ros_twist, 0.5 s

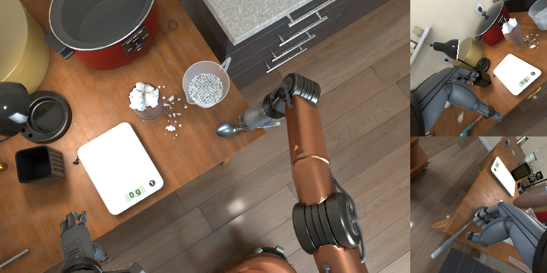R 595 -310 69, -2 -19 -98, 23 95 -19, 24, tips 13 21 104, 18 58 105, 3 58 105, -11 58 102. L 548 146 306, 0 0 -100, -100 0 0, 81, tips 13 10 103, 18 -89 104, 3 -89 105, -11 -90 102. Camera 487 -66 1045, 16 -10 -98, -53 -85 1

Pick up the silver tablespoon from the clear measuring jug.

right_twist: {linear: {x: -0.007, y: -0.013, z: 0.006}, angular: {x: 0.16, y: -0.12, z: -1.25}}
right_gripper: {position: 0.024}
right_thumb: {thumb_x: 0.000, thumb_y: 0.000, thumb_z: 0.000}
right_index: {index_x: 0.000, index_y: 0.000, index_z: 0.000}
right_middle: {middle_x: 0.000, middle_y: 0.000, middle_z: 0.000}
right_ring: {ring_x: 0.000, ring_y: 0.000, ring_z: 0.000}
left_twist: {linear: {x: 0.000, y: 0.000, z: 0.000}, angular: {x: 0.00, y: 0.00, z: 0.00}}
left_gripper: {position: 0.081}
left_thumb: {thumb_x: 0.000, thumb_y: 0.000, thumb_z: 0.000}
left_index: {index_x: 0.000, index_y: 0.000, index_z: 0.000}
left_middle: {middle_x: 0.000, middle_y: 0.000, middle_z: 0.000}
left_ring: {ring_x: 0.000, ring_y: 0.000, ring_z: 0.000}
